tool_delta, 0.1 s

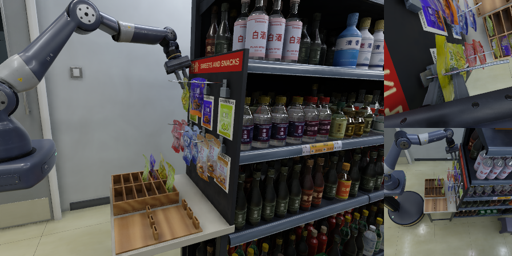R -29 18 939, 39 91 -14, -88 33 -34, 18. Camera 1203, 1 22 98, 100 -3 0

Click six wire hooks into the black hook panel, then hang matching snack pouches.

R500502499500500500501
